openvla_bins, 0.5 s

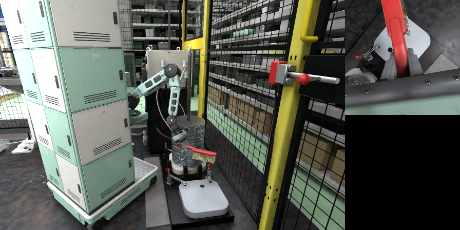R 102 233 1291, 49 87 -1, -49 26 -83, 22. Camera 1076, 0 -95 -31

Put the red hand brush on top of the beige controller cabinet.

130 36 116 128 153 135 2
